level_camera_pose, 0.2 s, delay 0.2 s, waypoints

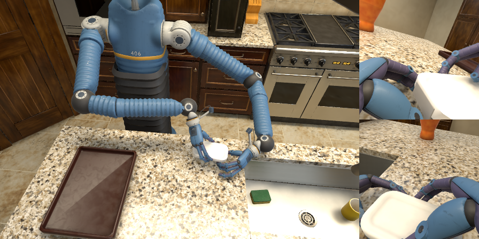R 151 957 714, 56 82 -9, -21 3 -98, 94, tips 18 -12 144, 25 97 142, 8 97 141, -9 36 58. L 198 1000 679, -90 41 15, 23 15 96, 74, tips 15 26 139, 24 -65 143, 7 -61 143, -10 -107 137. Camera 1024, 0 72 69, 100 0 0
R538739429556582491479503402094t500500500i500500500m500500500r500500500 L550750420410541515523515596074t500500500i500500500m500500500r500500500

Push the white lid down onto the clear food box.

R538744428556582491479504402079t497534504i498484500m498485499r500499500 L550750420410541515523515596059t500497501i500502499m500501500
